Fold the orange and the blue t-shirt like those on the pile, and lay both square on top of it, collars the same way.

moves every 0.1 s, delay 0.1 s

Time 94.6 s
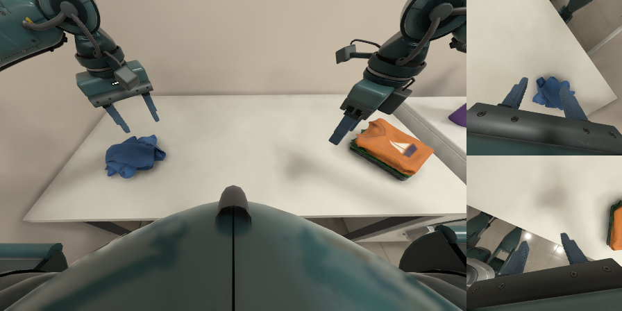C552 R564562318500600500576500565061e624511273 L443564327500600500419500442060e383525284 E500552

hold
hold
L491507503500494500504
L481514506500487500508
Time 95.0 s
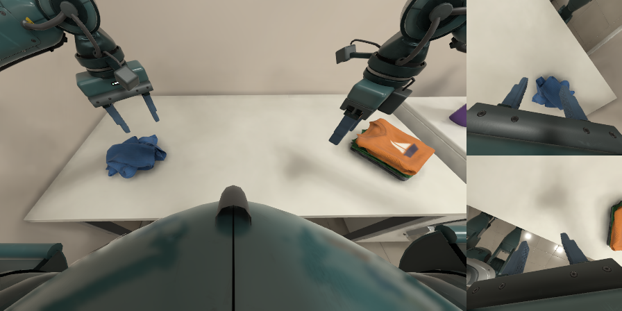C552 R563562318500600500576500565061e624511273 L443564327500600500419500442060e383525284 E500552

L477517508500484500500
L478517508500485500504
L478517508500485500500
L477516508500485500505
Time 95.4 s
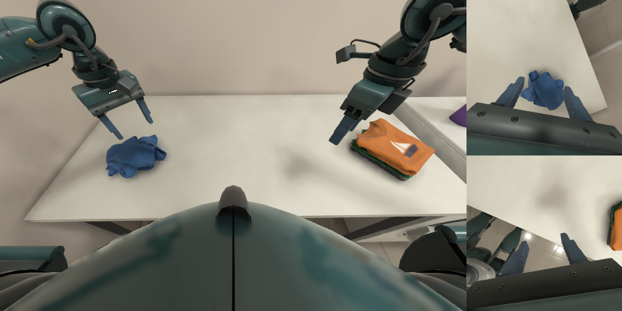C552 R564562318500600500576500565061e624511273 L434572330500600500434500425072e380528280 E500552

L477516508500484500500
L478517508500484500504
L479516508500485500500
L478517508500485500504
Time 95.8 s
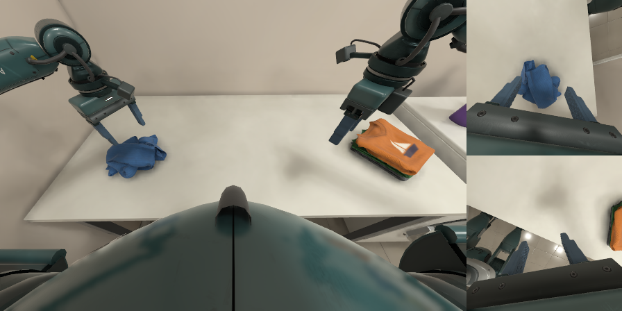C552 R564562318500600500576500565061e624511273 L425578333500600500451500413081e377531276 E500552

L478516508501485500500
L477517508501485500504
L478516508500485500500
L479515507500485500500
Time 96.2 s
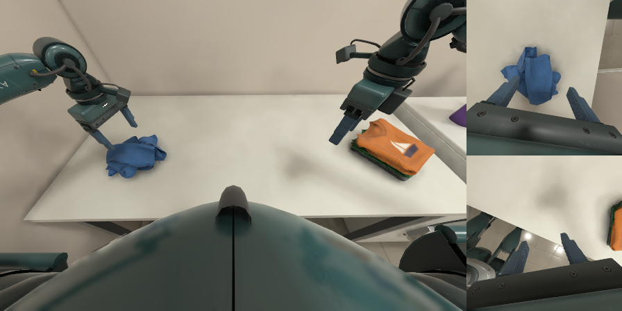C552 R564562318500600500576500565061e624511273 L414586336500600500474500403089e375534272 E500552

L487510505500491500500
L495503501500497500500
L500500500
hold
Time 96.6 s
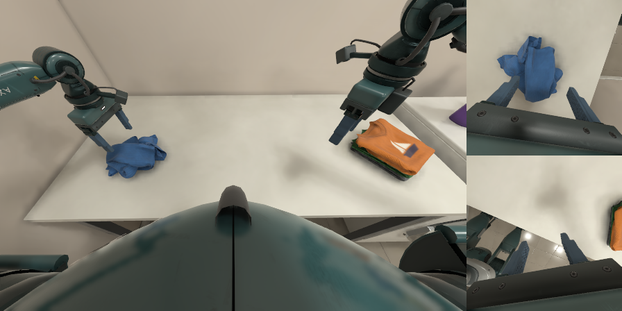C552 R564562318500600500576500565061e624511273 L410589338500600500485500401089e374535271 E500552

hold
hold
L507505496501499504493
L513511492501498507485
L515514490501497509500
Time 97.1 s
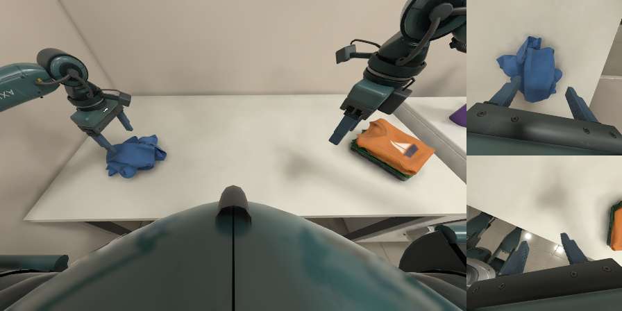C552 R564562318500600500576500565061e624511273 L412591337496600501486500401080e374535271 E500552

L514513490501497509492
L514513490501497509500e506499511
L515513490501497509493
L515513490501497509500
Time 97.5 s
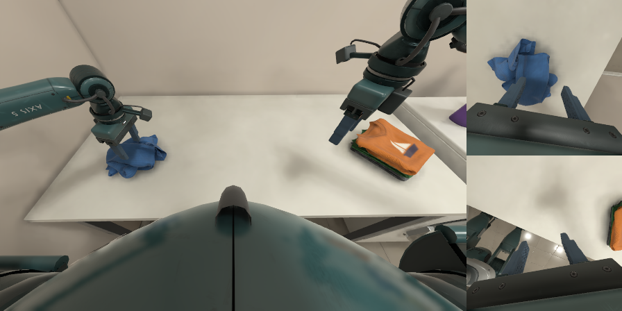C552 R564562318500600500576500565061e624511273 L417596333485599501490500401067e376536275 E500552

L514513490500497508500
L508508494500498505500
hold
L500500500
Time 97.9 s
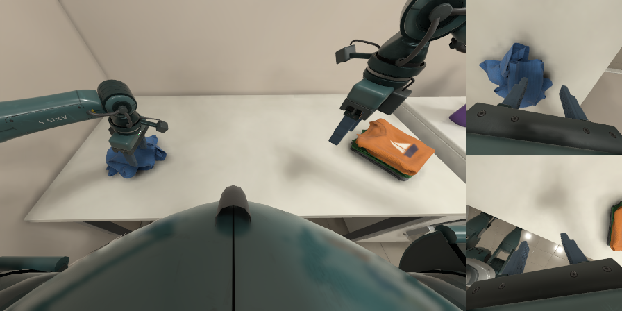C552 R563562318500600500576500565061e624511273 L422600329474596502494500400060e379537280 E500552

hold
L500501500501500499500
L499505500506500497500
L498510500511499495497
L497512500513499494500
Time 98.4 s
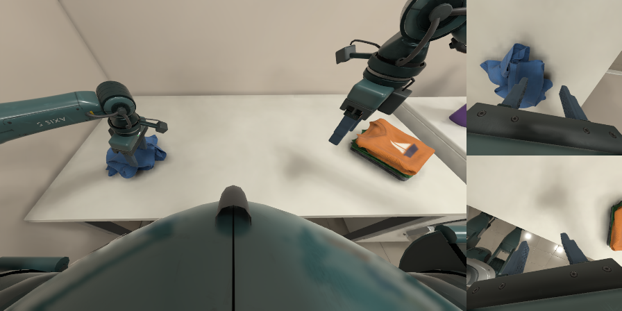C552 R564562318500600500576500565061e624511273 L422601329476597505494504400060e378538278 E500552

L497512501513499493500
L498512501514499493500
L498512501514499493500
L499512501514499493500
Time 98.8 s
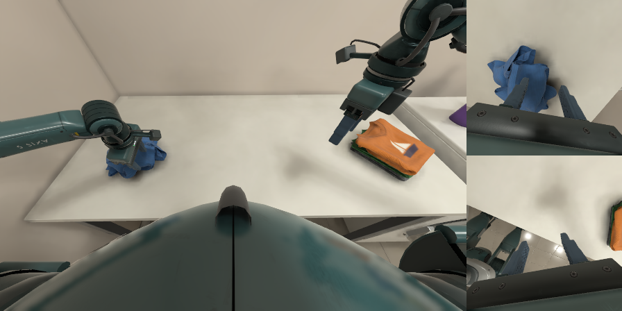C552 R564562318500600500576500565061e624511273 L421606330484596524497524403057e373540268 E500552

L499513502513499493500
L499513503509500495500
L499512504505500496500
L499513505504501497500
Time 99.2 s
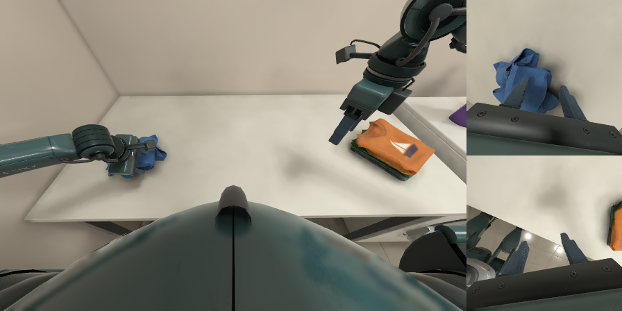C552 R564562318500600500576500565061e624511273 L421612331493591540501541409057e370541260 E500552

L499513506504501497500
L500513507503501497500
L500512508503500497500
L500508505502500498500
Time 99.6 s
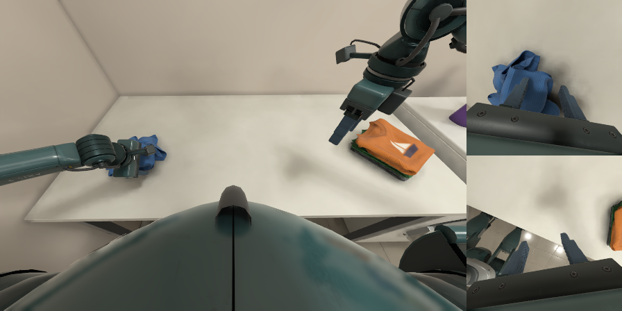C552 R564562318500600500576500565061e624511273 L421617333497589545502545411057e370543259 E500552

hold
hold
hold
hold
L500500500500500500491
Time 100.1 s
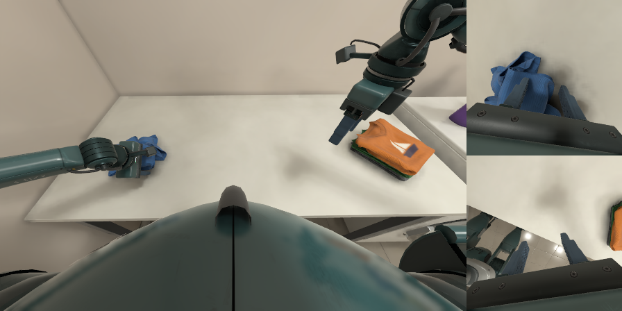C552 R564562318500600500576500565061e624511273 L420619334499588547502547412057e370543260 E500552

hold
hold
hold
L500500500500500500492
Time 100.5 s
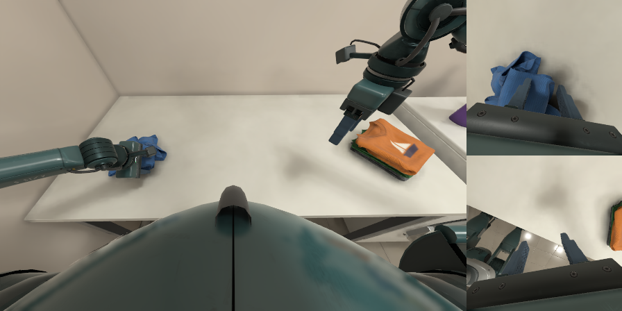C552 R564562318500600500576500565061e624511273 L420619334499588547502547412048e370543260 E500552

hold
L500500500500500500492
hold
L500501500500500500490
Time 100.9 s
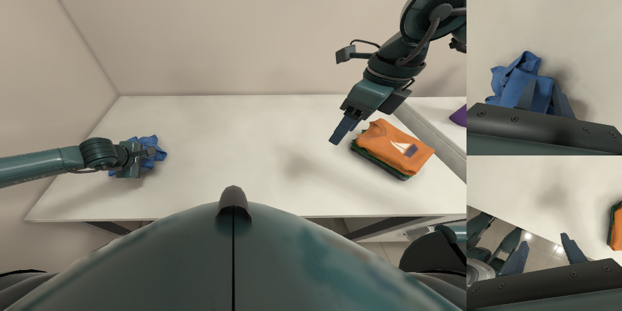C552 R564562318500600500576500565061e624511273 L420619334499588547502547412032e370543260 E500552

hold
hold
hold
L500500500500500500490
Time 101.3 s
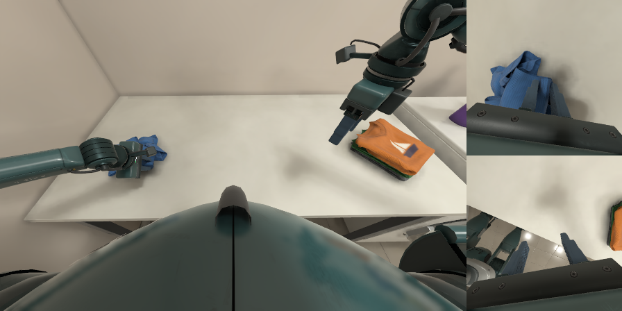C552 R564562318500600500576500565061e624511273 L420620334499588547502547412022e370543260 E500552

L500501500500500500490
hold
L500500500500500500503
L500500500500500500495
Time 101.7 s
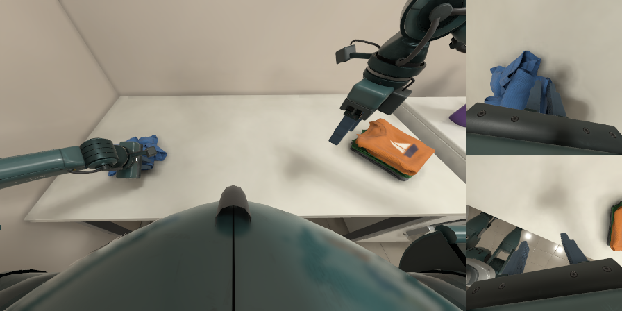C552 R564562318500600500576500565061e624511273 L420620334499588547502547412012e370543260 E500552

hold
hold
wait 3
L500501500
hold
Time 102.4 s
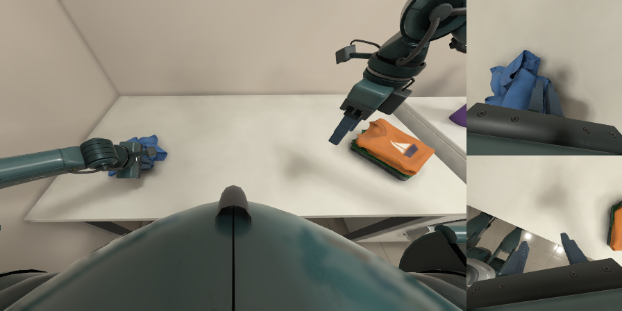C552 R564562318500600500576500565061e624511273 L420620334499588547502547412006e370543260 E500552

hold
hold
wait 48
R500500500501498501500 L500493500498500500500
R500499500502496502500 L500486500496500500500
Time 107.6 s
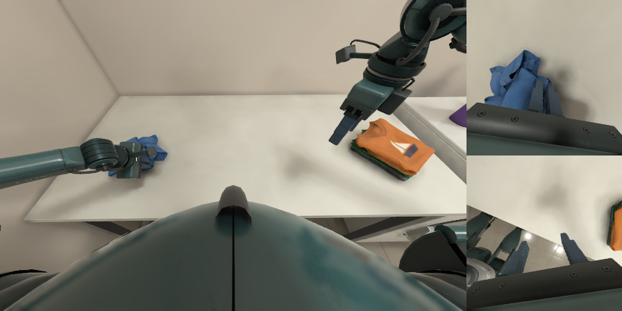C552 R564562318500600500576500565061e624511273 L420620334499589547502547412006e370543260 E500552

R501499500502495503500 L500482501495500500500
R501500500502495503503 L500483501495500500500
R500500500502495502500 L500482501495500500500
R500499500502495502500 L500481501495500500500
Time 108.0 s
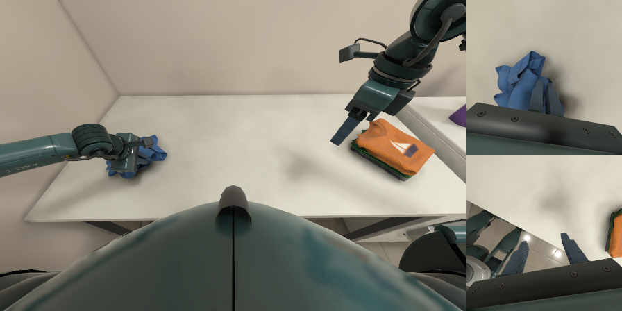C552 R564562318496600502571501570061e626513271 L420614334499591541502541409006e370541260 E500552

R500499500502495503500 L500479501496500500500
R501500500502495503500 L501479501496501499500
R501500500502495502500 L501479500497501497500
R500499500502495502503 L501477501498501495500
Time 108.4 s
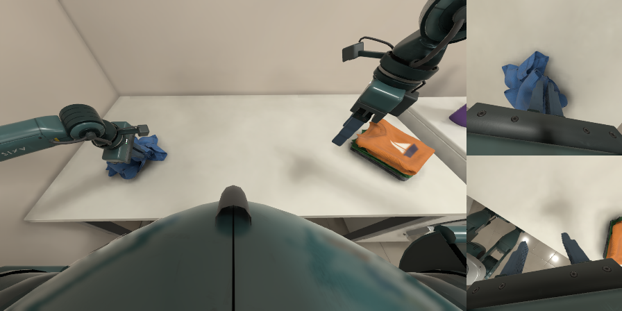C552 R564561318492600505565501576064e627514269 L421604335500594534502534406006e370539261 E500552

R500499500502495503500 L503476501498501494500
R500500500502495503500 L505475502499501494500
R501500500502495502500 L506475501499501494500
R501499500502495502500 L507474501499501494500
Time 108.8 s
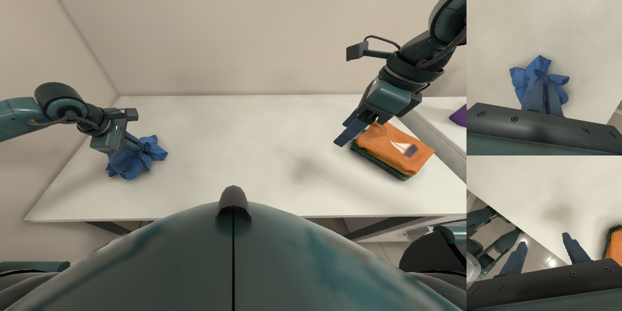C552 R564561318488599507560501580067e629516267 L422595335508594533504532405006e370537259 E500552

R500499500502495503500 L508472502499501493500e499492501
R500500500502496503503 L509472502499501493500e499492501
R501500500502496502500 L510472501499501494500e502494503
R501499500502495502500 L510473501499502494500e502496504
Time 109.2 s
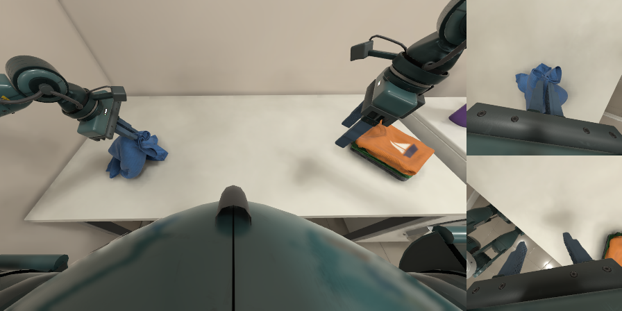C552 R564561318484598510554501584070e630518265 L426582336518593531506531405006e370535259 E500552

R500499500502495503500 L510472502499502494500e502495505
R500499500502495503500 L511471502498501494500e502493506
R501499500502495502500 L512471502498501493500
R501499501502495502503 L512472501499501493500
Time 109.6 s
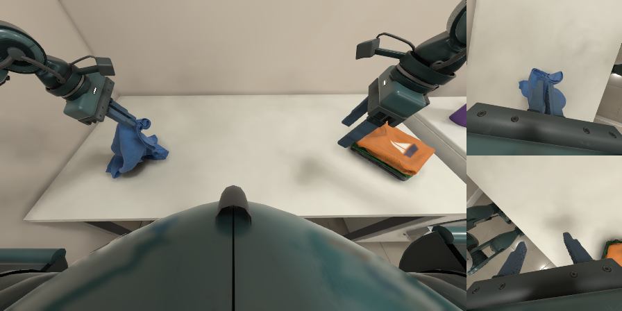C552 R564560318480597511548500588070e631520263 L429571337526592529506529404006e370532261 E500552

R500499500502495503500 L512473501500501492500
R500500500502495503500 L512473501500502491500
R501500500502495502500 L513473502500502490500
R501500500502495502500 L514473502500501490500
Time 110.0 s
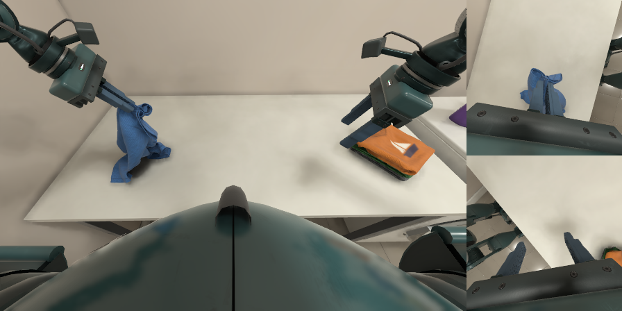C552 R565560318475596512540499591073e632521261 L435558338539588528508527404006e371530263 E500552

R500499500502495503500 L515473501500501490500
R500499500502495503503 L517472501500502490500
R501499500502495503500 L518472502500502490500
R501500500502495502500 L518472502500501490500
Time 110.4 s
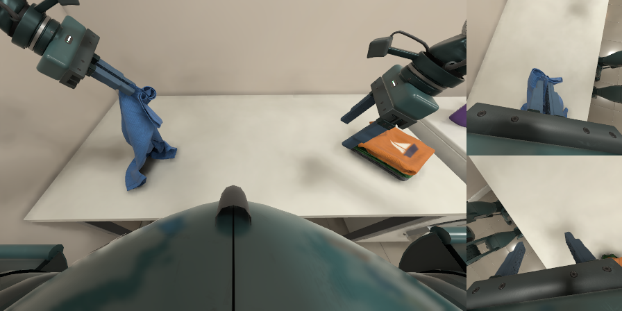C552 R565560318471595513533498594076e633523259 L442546338552581527510526404006e372529266 E500552

R501500500502495502500 L519472502500501490500
R500499500502495503500 L520473502500502491500
R500499500502496503500 L521473501500502491500
R501499500502496503503 L522472501500501490500
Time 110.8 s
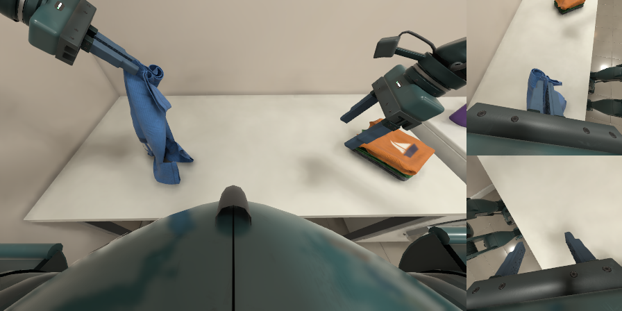C552 R565560318466593513527496596076e633524257 L450534339563573525511524404006e374527270 E500552

R501499500502495502500 L522471501500501489500e507493511
R500500500503495502500 L523471502500502490500e507493511
R500500500502495502500 L524472502500502490500e508493512
R501500500502495503500 L523474502500501491500e508493511
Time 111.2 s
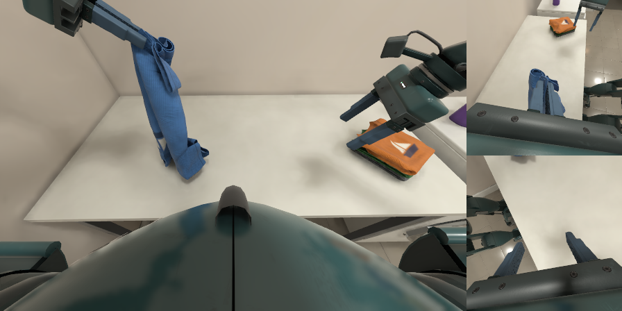C552 R565559318462591514520493598079e634526255 L460522340574563524512522403006e377524275 E500552

L514483501500501494500e505496507
L504494500
L500499500500500499500
hold
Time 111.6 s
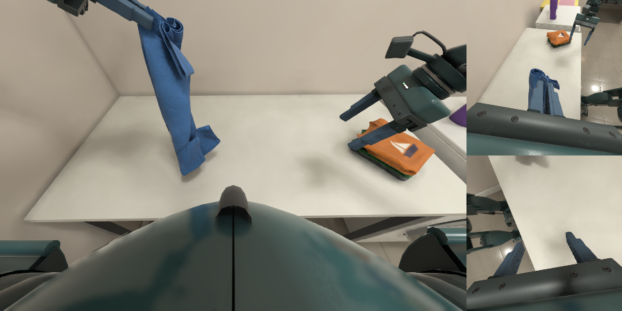C552 R565559318459590514517492598079e634527254 L465517340578558523513521403006e379523278 E500552

R500500500
R500499500
R500495500e500494500 L499496500e500496500
R500488500e500487500 L499489500e500489500
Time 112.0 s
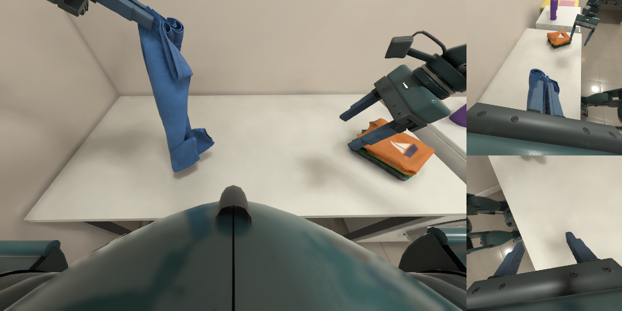C552 R565559318460590514517493598079e634527254 L465517341579557523513521403006e379523278 E500552

R500481500e500480500 L500481500e500481500
R500476500e500477501 L500476500e501476500
R500472500e499476501 L500472500e501475501
R500476500e500479501 L500476500e501478501
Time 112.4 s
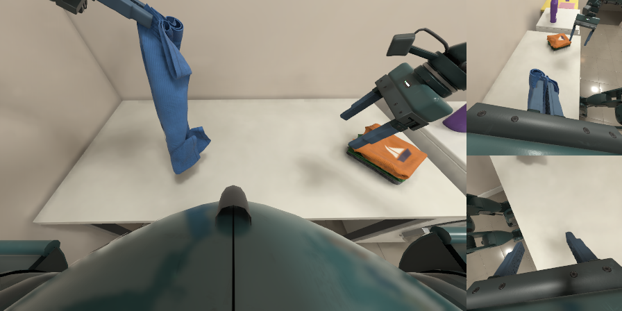C552 R565558318460590514517492598079e634527254 L465516341579557523513521403006e379524278 E500552

R500478500e500478501 L501477500e500478501
R500479500e500478500 L500479500e500478500
R500478500e500478500 L500478499e500478500
R500478500e500478500 L500478499e500478500
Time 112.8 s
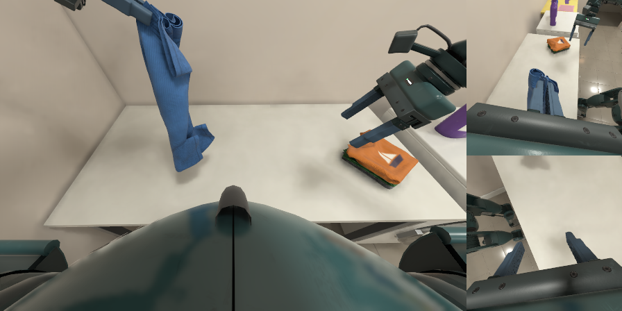C552 R565558318460590514517493598079e634526254 L465515341579557523513521403006e380522279 E500552

R500479500e500478500 L500479500e500478500
R500483500e500479499 L500483501e499480499
R500490500e500485499 L500489500e498486498
hold
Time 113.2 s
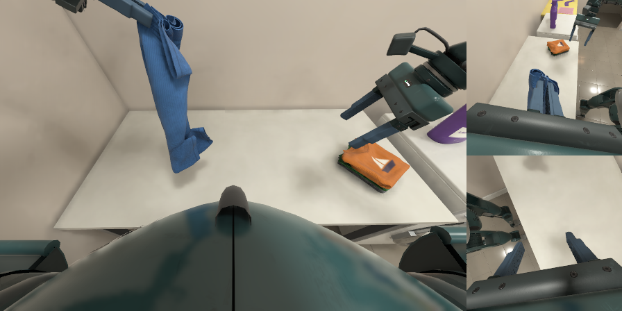C552 R565559318460590514517492598079e634527254 L465516341579557523513521403006e379523278 E500552

hold
hold
hold
L500499500
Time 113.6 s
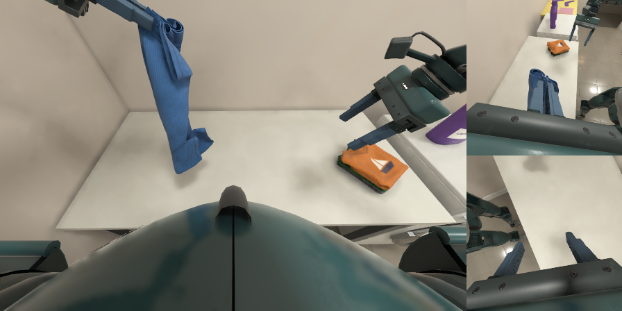C552 R565559318460590514517493598079e634526254 L465517340579557523513521403006e379523278 E500552

hold
E504492
E514471
E525446
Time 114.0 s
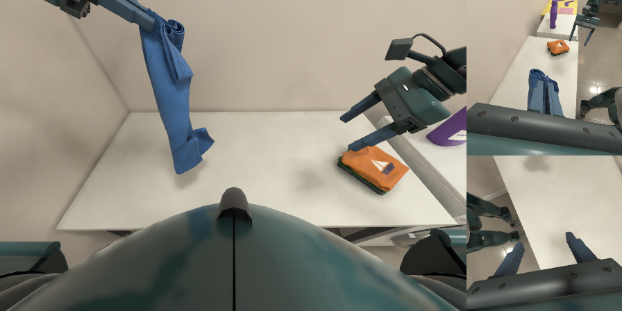C551 R566559318460590514517493598079e634526253 L465517341579557523513521403006e379523278 E500552

E531433
E527442
hold
hold
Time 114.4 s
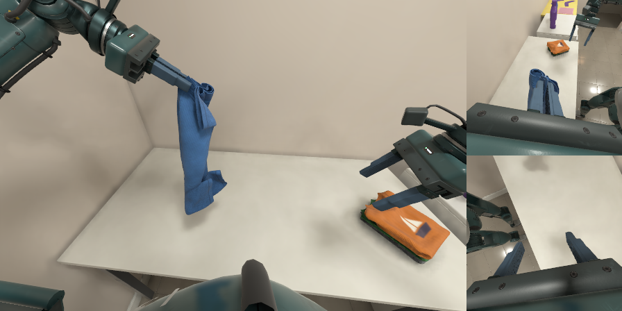C537 R575564306461590518528493596079e636531234 L478522341581557514501521402006e386528289 E507537

hold
hold
hold
hold
